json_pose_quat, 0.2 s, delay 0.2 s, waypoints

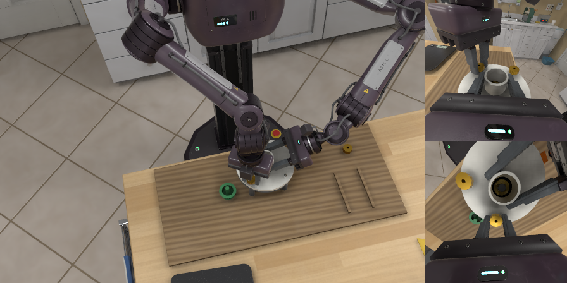R 515 -44 105, 0 0 -100, 51 86 0, 27. L 469 6 113, 0 -94 -34, -100 0 0, 49. Base. Camera 1159 -160 1366, -53 2 -85, 17 98 -8
{"right": {"position": [0.515, -0.044, 0.105], "rotation": [0.001, -0.267, -0.964, 0.000], "gripper": 0.027}, "left": {"position": [0.469, 0.006, 0.113], "rotation": [0.406, 0.579, -0.578, 0.407], "gripper": 0.049}, "base": [0.000, 0.000, 0.000]}

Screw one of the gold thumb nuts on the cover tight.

{"right": {"position": [0.515, -0.043, 0.104], "rotation": [0.001, -0.370, -0.929, 0.000], "gripper": 0.000}, "left": {"rotation": [0.403, 0.580, -0.578, 0.408], "gripper": 0.040}, "base": [0.000, 0.001, 0.000]}
